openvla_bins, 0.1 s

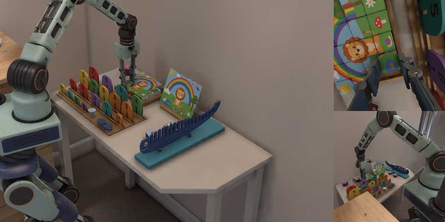R -175 -143 2451, -2 84 55, -77 34 -55, 35. Base. Camera 1312, 1 -83 -55

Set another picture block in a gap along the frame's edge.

128 129 129 128 128 128 46 128 128 128
